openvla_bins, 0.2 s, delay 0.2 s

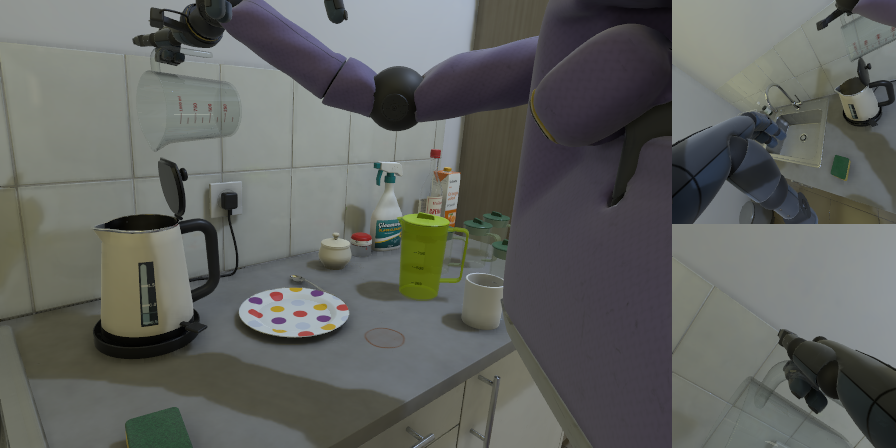R -298 -259 782, -43 73 54, -46 -69 56, 0, tips 58 82 67, 26 20 53, 7 20 53. L -50 -187 385, -5 96 26, 100 7 -6, 83, tips 17 11 104, 26 -92 107, 7 -92 107. Camera 429, 5 -96 -26

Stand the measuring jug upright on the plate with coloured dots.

139 129 139 108 122 149 0 128 128 128 128 128 128 128 128 128 128 128 128 128 128 128 255 128 128 128 128 128 128 128 128 128
